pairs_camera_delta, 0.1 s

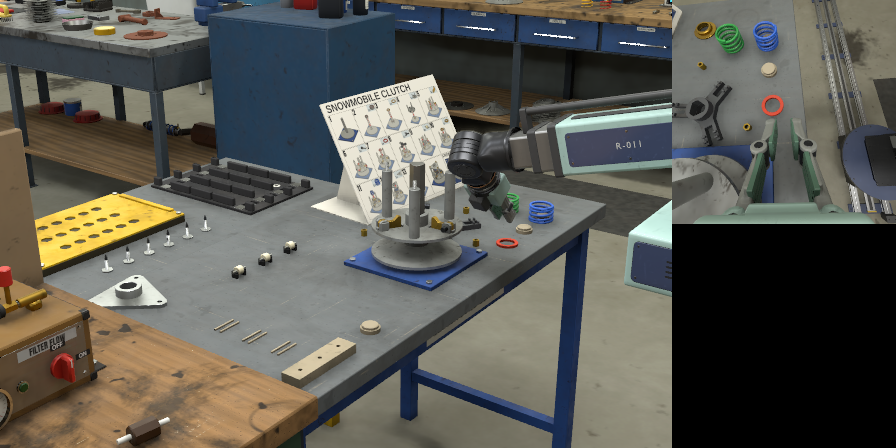R 349 -23 1946, 43 48 76, 77 25 -59, 17. Base. Camera 795, -2 -93 -36

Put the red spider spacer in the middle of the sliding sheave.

position x=+23 y=+7 z=+63 rotation rx=-7.1 ry=-2.2 rz=+3.3 | base forward=+0 left=+0 turn_left=+0.0
